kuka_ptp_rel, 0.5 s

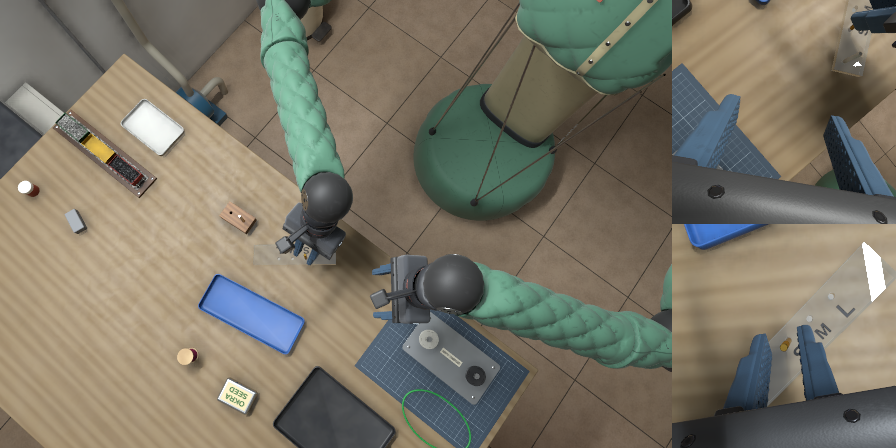R joints 58 35 -60 103 -132 88 47, 849 -117 925, 40 7 -91, 16 -99 0, 22. L joints 61 33 -55 107 -117 88 14, 813 49 1015, 29 -31 -90, -73 -69 0, 68. Torso joints 690. Camera 923 22 1913, -16 -13 -98, -68 73 1

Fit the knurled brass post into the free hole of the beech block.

R: PTP_REL {A1 -0.41, A2 -0.01, A3 -0.21, A4 -0.21, A5 -0.38, A6 -0.51, A7 -0.02}
